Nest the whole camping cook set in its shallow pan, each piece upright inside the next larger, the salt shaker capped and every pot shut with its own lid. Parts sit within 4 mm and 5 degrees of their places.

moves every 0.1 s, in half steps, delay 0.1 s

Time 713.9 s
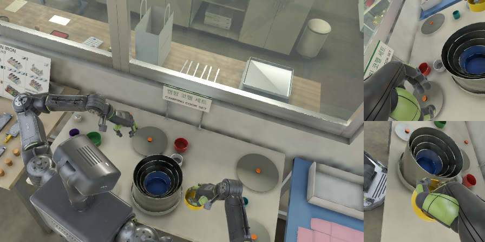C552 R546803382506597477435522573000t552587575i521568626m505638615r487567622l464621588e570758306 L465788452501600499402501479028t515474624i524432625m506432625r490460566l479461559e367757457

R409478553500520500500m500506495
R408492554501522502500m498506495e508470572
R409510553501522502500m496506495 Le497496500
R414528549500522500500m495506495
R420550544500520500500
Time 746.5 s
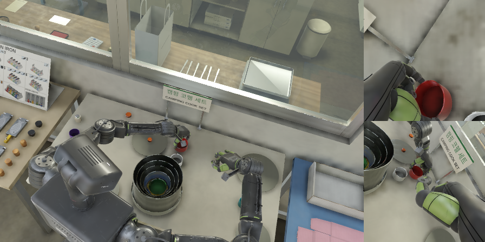C552 R573798417501600501454500589003t553588573i521583625m504628620r487580622l465619590e573757323 L531848487500600500426500432047t515496625i515412626m506456569r490460561l479461555e440781450

L491422489500502500500
L487408477m500500497r500499498l500499498
L479404460498504501500
L474404447498504501500
L468412436500504500500m500499498r499499499l500499499
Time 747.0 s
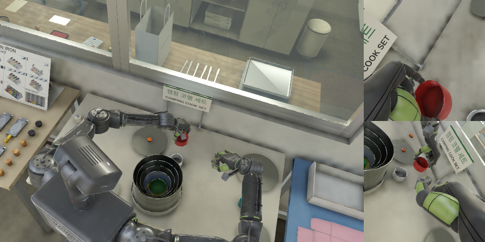C552 R573798417501600501454500589003t553588573i521583625m504628620r487580622l465619590e573757323 L528825481501600500425501434047t515496625i515413626m506456565r491460557l479460552e432769457

L465422426500506500500e468462517
L463432420500508503500e474464512
L460442412500508503500r500498499l500499500e477466510
L458454406498508501500
L455466403498508501500
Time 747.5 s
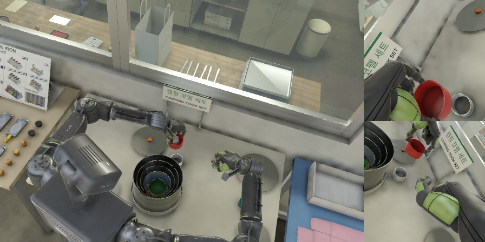C552 R573798417501600501454500589003t553588573i521583625m504628620r487580622l465619590e573758323 L520807460501600501421501438047t515496625i515413626m506455563r490458556l478459551e424760461

L456478400498508501500
L454496399498508501500
L454516402498508501500e508502497
L458538406498506501500
L464560421498506501500
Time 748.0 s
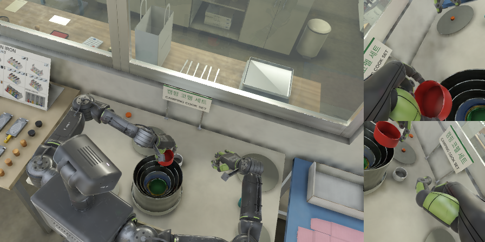C552 R573797417501600501454500589003t553588573i521583625m504628620r487580622l465619590e573757323 L508805433501600501417501444047t515496625i515413626m506455563r490457556l478458551e424761461

L472582438498506501500
L480590458
L486590475
L491576489e498546491
L496556495e498528494
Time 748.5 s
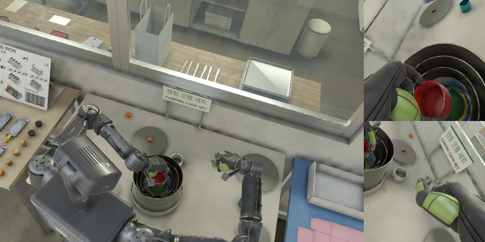C552 R573798417501600501454500589003t553588573i521583625m504628620r487580622l465619590e573757323 L503828420500600500415500447047t515496625i515413626m506455563r490457556l478458551e425775459

L499532498
L497512500
hold
hold
hold
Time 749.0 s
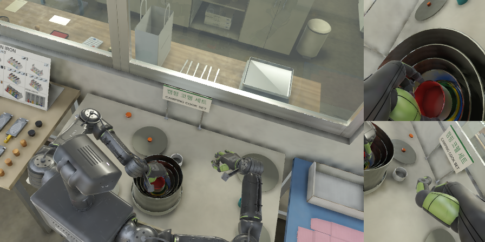C552 R573798417501600501454500589003t553588573i521583625m504628620r487580622l465619590e573757323 L503834420500600500415500447047t515496625i515413626m506455563r490457556l478458551e425777458

hold
hold
L498498501
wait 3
L502498496
L505502494500502497500
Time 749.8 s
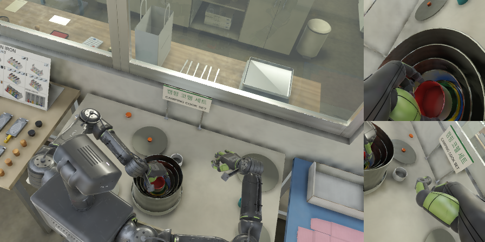C552 R573798417501600501454500589003t553588573i521583625m504628620r487580622l465619590e573757323 L503834420500600500415500447047t515496625i515413626m506455563r490457556l478458551e425777458

L504512495
L499520498500500500500
L497526500
L497530500
L498524501
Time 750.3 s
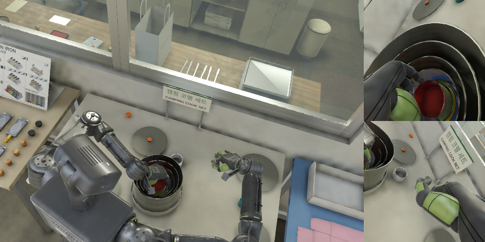C552 R573798417501600501454500589003t553588573i521583625m504628620r487580622l465619590e573757323 L504841420500600500415500447047t515496625i515413626m506455563r490457556l478458551e425782457

L497516500
L497508500
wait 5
Lt500490500i501509500
L497496500t500498500i500502500
L497492500t500502500i500498500
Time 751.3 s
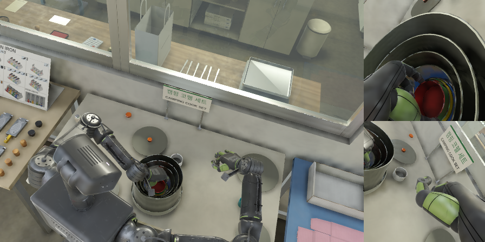C552 R573798417501600501454500589003t553588573i521583625m504628620r487580622l465619590e573757323 L504843420500600500415500447048t515496625i515412626m506455563r490457556l478458551e425783456

L497488500t500504500i500497500
L497484500t500506500i500493500m500500501r500500501l500500501
L497482500t500505500i500493500m500501505r500500503l501502503e505486504
L497486500m500502507r500501504l501503504
L498494497m500501507r500502506l501503504
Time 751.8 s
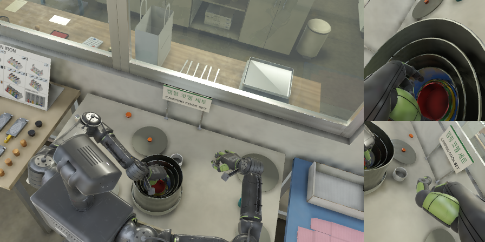C552 R573798417501600501454500589003t553588573i521583625m504628620r487580622l465619590e573757323 L504840420500600500415500447058t515503624i515404626m506456566r490457558l478460553e426781457

Lm500500506r500502505l500501505
Lr500499503l500499503
Lr500500502l500499503
Lm500500501r500500502
L497486500t500496501i500503501r500501502
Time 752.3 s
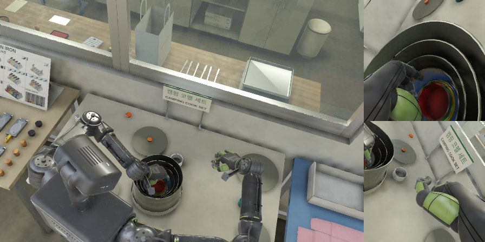C552 R573798417501600501454500589003t553588573i521583625m504628620r487580622l465619590e573757323 L504840420500600500415500447059t515504624i515403626m506457573r490459564l478461559e426781457

L497464500t501481502i501518502m500500499r500500499l500500499
L498436504t500494501i500505501m500500501r500501501l501500500
L503412510500502500500t501480500i501519500m500500498r500500498l501500498e500446513
L512402526500508500500t500509498i500491498m500500501r500500501l500500501e495434514
L523406546500512500500t500494499i500506499m500500499r500500499l500500499e490432513
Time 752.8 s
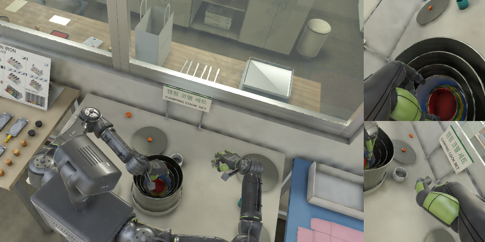C552 R573797417501600501454500589003t553588573i521583625m504628620r487580622l465619590e573757323 L505824422501600500414501448034t516487626i516419628m506457573r490460564l479461558e425770460

L532422564500514500500t499513498i499487498m500500502r500500502l500500501
L540440578500518500500m500500501
L546464588497522500500
L548490594497524500500t500504500
L548516592499522498500e506508498
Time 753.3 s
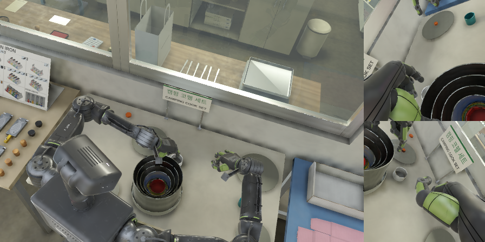C552 R573797417501600501454500589003t553588573i521583625m504628620r487580622l465619590e573758323 L516809442500600499407500463053t515500624i515406625m506457574r490460566l479461559e422762462

L545542584500520497500
L536568569502518499500
L524590550502512499500
L514602527502508499500
L504606512e515554483
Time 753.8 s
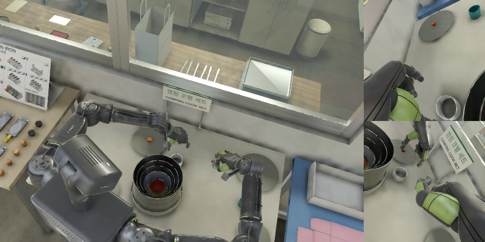C552 R573798417501600501454500589003t553588573i521583625m504628620r487580622l465619590e573758323 L526823461500600499403500477054t515500624i515406625m506457574r490460566l479461559e426769460

L498594501e511546484
L496570498e507536487
L496542495e505524491
L498516497
hold
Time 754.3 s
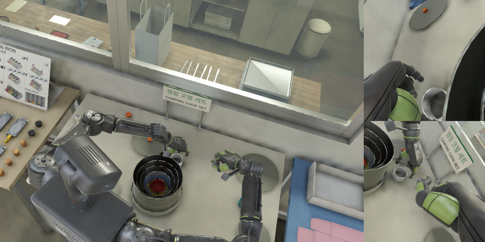C552 R573798417501600501454500589003t553588573i521583625m504628620r487580622l465619590e573757323 L526845462500600499402500479054t515500624i515406625m506457574r490460566l479461559e428780456

hold
hold
L494508502
L492520503
L493524501
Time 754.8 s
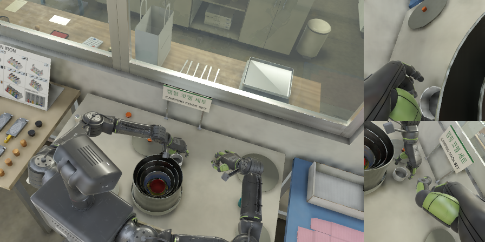C552 R573798417501600501454500589003t553588573i521583625m504628620r487580622l465619590e573757323 L526847463500600500402500479054t515500624i515406625m506457574r490460566l479461559e428781456

L496520498
L497512500
hold
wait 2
Lt500489500i500512500
hold
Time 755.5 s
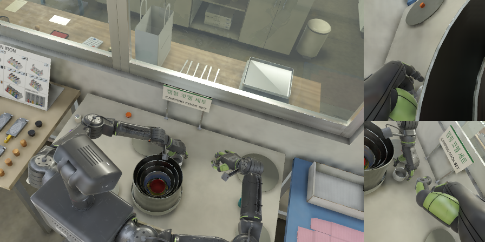C552 R573798417501600501454500589003t553588573i521583625m504628620r487580622l465619590e573757323 L526850463500600500402500479054t515500625i515407625m506457574r490460566l479461559e428783455

Lt500489500i500511500
Lt500501500i501500500
Lt500497500i501505500m500500499r500500499
Lt501491500i501511500m500500497r500500497l500500498
Lt501486499i501515499l501500497
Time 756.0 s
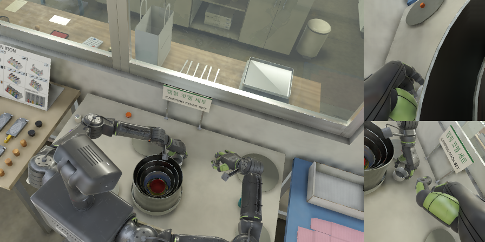C552 R573798417501600501454500589003t553588573i521583625m504628620r487580622l465619590e573757323 L526850463500600500402500479041t515492625i515417625m506457574r490460566l479461559e428783455

Lt501486499i501513499m500500497r500500497
L498488497t501484499i501514499m500500497r500500497l501499497
L498470497i501514498m500500497
L497446500m500500497r500500497l500500498
L496426501m500500497r500500497l500500498
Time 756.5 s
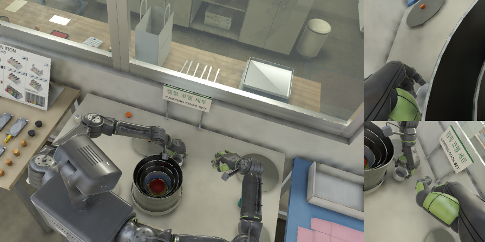C552 R573798417501600501454500589003t553588573i521583625m504628620r487580622l465619590e573757323 L526846462500600500402500479039t515491625i515418625m506457569r490460561l479460555e427780457

L496410498e494452515
L496398498m500500497r500499497l500499498e498444514
L495394496500498500500e499444511
L494392489e499446508
L486400478500498500500m500499498r499499499l500499499e493448508
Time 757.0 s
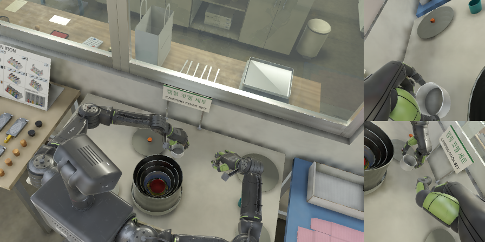C552 R573797417501600501454500589003t553588573i521583625m504628620r487580622l465619590e573757323 L525821462501600500402501478039t515491625i515418625m506457564r491459557l479459552e425766460

L474410460500496500500
L463428440500492500500
L456452423500490500500r500499499
L450478412498490501500
L449504411498490501500
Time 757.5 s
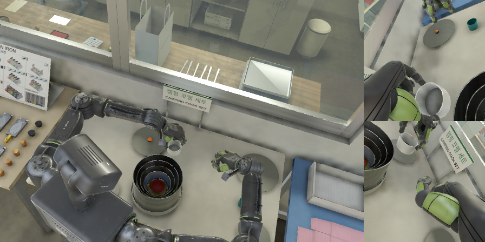C552 R573797417501600501454500589003t553588573i521583625m504628620r487580622l465619590e573757323 L518801447502600500404502472040t515491625i515418625m506456563r490458556l478458551e420757462

L449528415500490500500
Re501502504 L453548420500490500500e506520498
L459564428498490501500
L466578440498492501500
L474584457
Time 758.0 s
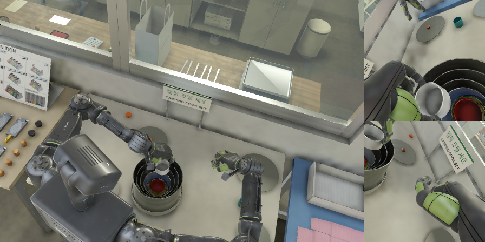C552 R573798417501600501454500589003t553588573i521583625m504628620r487580622l465619590e573757323 L506813425501600500407501463040t515491625i515418625m506456563r490458556l478458551e421765462

L483582475500498500500
L490570487
L496550495e502528493
L497530500e500512497
hold
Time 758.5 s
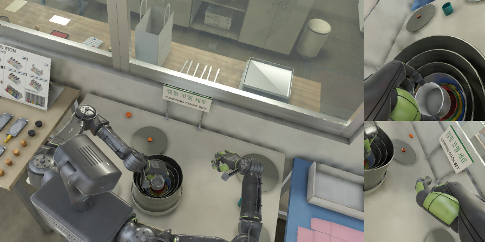C552 R573797417501600501454500589003t553588573i521583625m504628620r487580622l465619590e573757323 L503832420501600499408501462040t515491625i515418625m506456563r490458556l478458551e421775460

hold
L497496500
hold
L499498498
L502500499500500503500
L502506499
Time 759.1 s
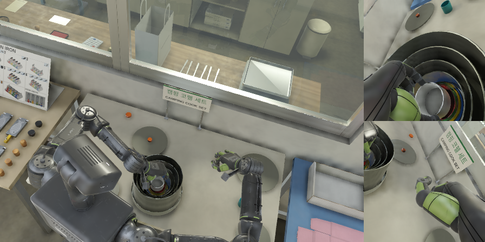C552 R573798417501600501454500589003t553588573i521583625m504628620r487580622l465619590e573757323 L503833420501600499408500462040t515491625i515418625m506456563r490458556l478458551e422775460

L500516500
L497526500
L497530500
L499528498
L500522500
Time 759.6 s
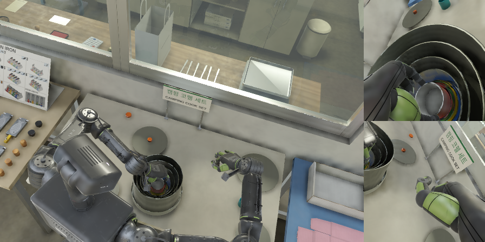C552 R573798417501600501454500589003t553588573i521583625m504628620r487580622l465619590e573757323 L504839420500600499408499462040t515491625i515418625m506456563r490458556l478458551e422779459

L497514500
hold
hold
hold
Lt501492500i500507500
L497494500t500499500i500501500
